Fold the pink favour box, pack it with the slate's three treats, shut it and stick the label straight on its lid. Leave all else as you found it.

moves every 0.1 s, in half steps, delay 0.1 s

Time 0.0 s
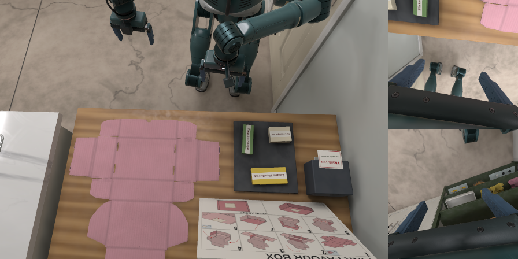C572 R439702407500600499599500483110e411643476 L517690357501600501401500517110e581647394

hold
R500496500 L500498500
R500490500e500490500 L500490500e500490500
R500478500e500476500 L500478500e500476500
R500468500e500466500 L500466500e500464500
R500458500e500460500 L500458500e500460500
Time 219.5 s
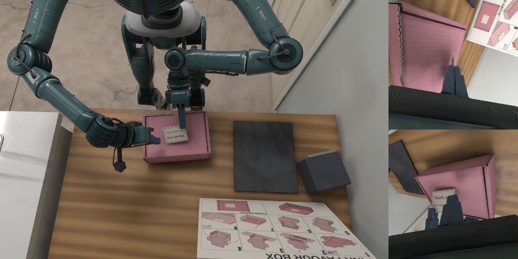C572 R465700308549586515413550502000e381652350 L485700320505567426504426433000e556651353

R502500500 L502522500498516514500
R517506505 L504524503498514512500e529498521
R535514509 L499520504e506486501
R541520512 L497516506e488474486
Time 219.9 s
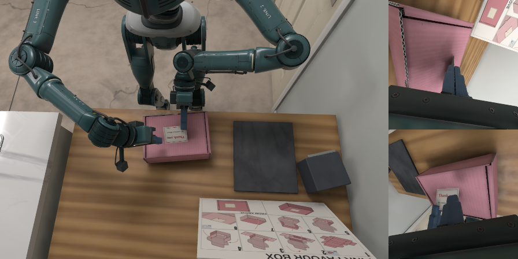C572 R468701309549586515413550502000e384652350 L485704321495566425504425434000e561651357

R537520512500498500500 L499516508e483466481
R529520510 L498516510e479462479
R521520509 L499516508e477466480
R515522510 L499516506e477464480
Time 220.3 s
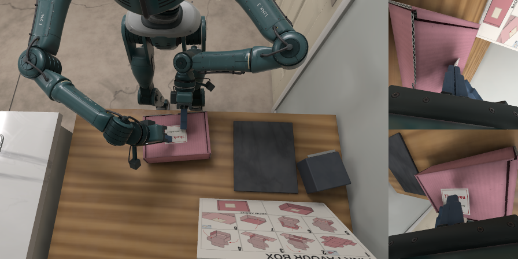C572 R475706312549586515413550501000e388654350 L485708322494566425504425434000e557644352

R513522510 L501516506e474466482
R507520507 Le481480489
R502518502 L500504502
R500518500
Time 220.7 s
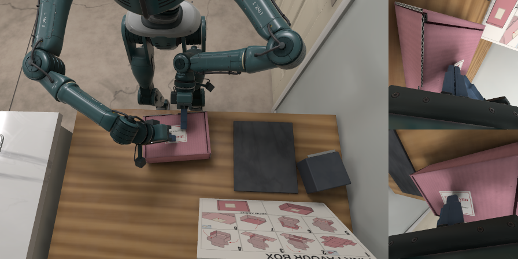C572 R476710313549586515413550501000e389657350 L485710323495566425504425434000e553639350

R500516500
R500510500
L500500500502500500500
hold
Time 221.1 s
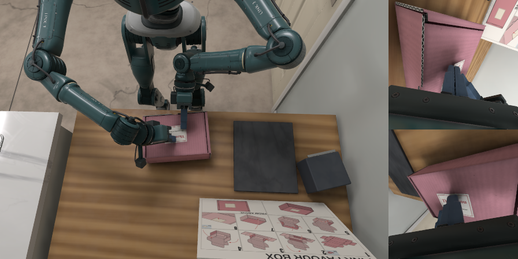C572 R476711313550585515414550501000e389657350 L485710323495566425505425433000e553639350

hold
L500502500500500500513
hold
hold
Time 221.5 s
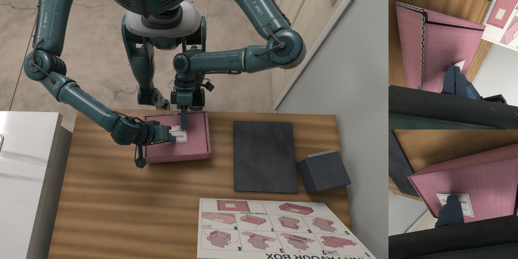C572 R476711313550585515414550501000e389657350 L485710323495566425505426433000e554639350

hold
hold
hold
hold
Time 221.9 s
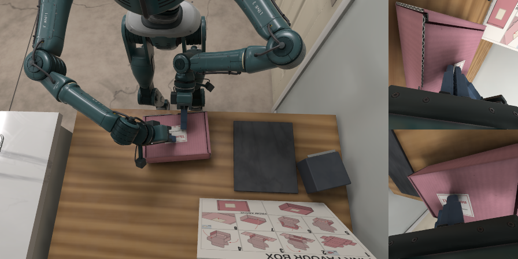C572 R476711313550585515414550501000e389657350 L485709323495566425505425434011e554639350

hold
L501504504
L500500512
L501496520506500499500
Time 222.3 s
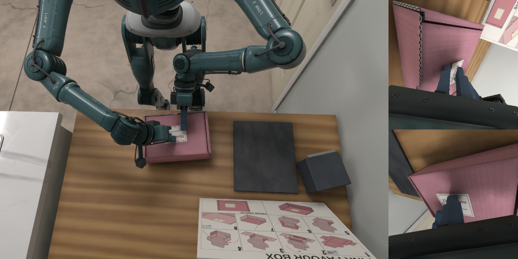C572 R476711314550585515414550501000e389657350 L485709323495566425505425434012e554639350

L503496535516500500500
L511490534526500502500
L538478526534500501500
L567462514536500501504
